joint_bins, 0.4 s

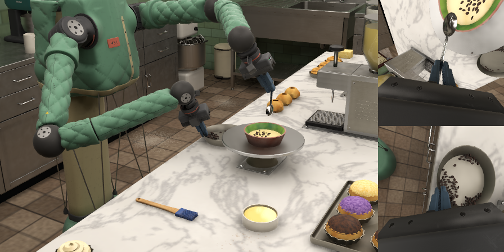R joints 39 49 -40 115 -106 82 -68, 721 -220 27, 16 44 -88, 87 35 34, 3. L joints 101 -9 -102 49 -103 92 -25, 982 -212 243, 37 36 -86, -91 -6 -42, 9. Torso joints 703. Camera 1633 -1779 785, -49 79 -37, 85 52 -2

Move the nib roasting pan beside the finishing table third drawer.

128 129 129 128 129 128 128 57 128 130 129 132 129 128 129 3 128
